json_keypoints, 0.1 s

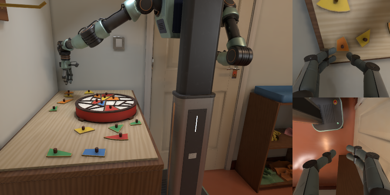R 181 -230 75, 0 0 -100, 100 -6 0, 25, tips 0 -22 146, 12 21 146, -12 21 146. L 395 681 88, 0 0 -100, -97 25 0, 25, tips 0 22 145, 12 -20 147, -12 -20 147. Base. Camera -980 488 382, 93 -25 -29, -25 -97 3
{"right": {"points": [180.3, -230.2, 195.2, 158.1, -229.0, 75.1, 203.4, -231.5, 75.3], "thumb": [0.0, -21.7, 145.6], "index": [11.5, 20.8, 146.5], "middle": [-11.5, 20.8, 146.5]}, "left": {"points": [395.2, 681.3, 208.3, 373.0, 686.5, 88.3, 416.5, 675.4, 88.2], "thumb": [0.0, 21.6, 145.5], "index": [11.5, -20.3, 147.1], "middle": [-11.5, -20.4, 146.7]}, "base": [0.0, 0.0, 0.000]}

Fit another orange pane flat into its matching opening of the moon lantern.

{"right": {"points": [180.4, -230.3, 195.2, 158.3, -229.1, 75.1, 203.4, -231.6, 75.3], "thumb": [0.0, -22.0, 145.7], "index": [11.5, 20.7, 147.2], "middle": [-11.5, 20.7, 147.2]}, "left": {"points": [390.7, 682.2, 183.8, 368.8, 687.3, 63.9, 412.2, 678.3, 63.8], "thumb": [0.0, 21.0, 145.4], "index": [11.5, -20.4, 147.1], "middle": [-11.5, -20.0, 146.0]}, "base": [-0.2, -0.1, 0.000]}
